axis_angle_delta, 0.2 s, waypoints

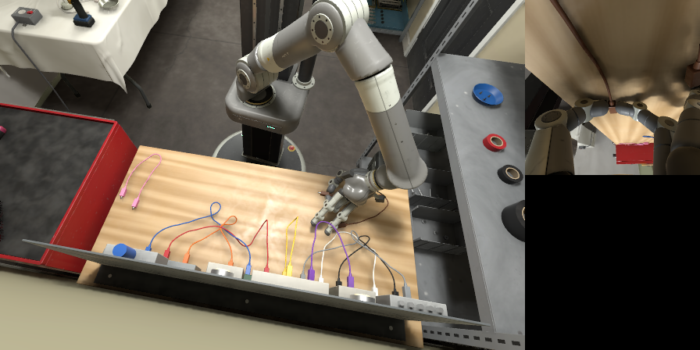R 356 351 858, 2 -50 -87, 100 -6 6, 10, tips 0 -18 158, 30 125 156, 0 15 161, -30 125 157. Base. Camera 760 216 1666, -45 -11 -89, -30 95 3

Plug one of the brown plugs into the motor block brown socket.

position: 0.0 -0.1 -0.1; rotation: -0.22 0.97 0.03 0.9; gripper: 0.0; thumb: 0.0 1.4 -1.0; index: 0.0 -0.6 0.5; middle: 0.0 -2.3 -1.7; ring: 0.0 -0.5 0.5
base: 0.0 0.0 0.0
